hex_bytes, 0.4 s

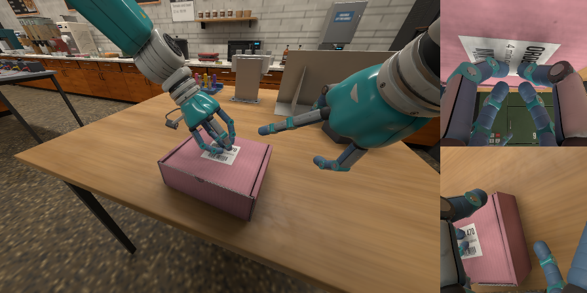R 163 127 211, 2 76 65, -5 65 -76, 69, tips 0 -41 123, 96 0 109, 0 41 123, -93 0 112. L 10 197 283, 57 80 -16, -35 42 84, 17, tips 0 14 122, 15 0 123, 0 -16 124, -16 0 123. Base. Head 5 36. Camera 1151, 0 58 81, 100 0 0

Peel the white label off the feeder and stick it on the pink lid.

80080080080080080073380080080080080080080080080080080080079C7748B6800800800D8C80080C804800800800800800800800800800800800800800800
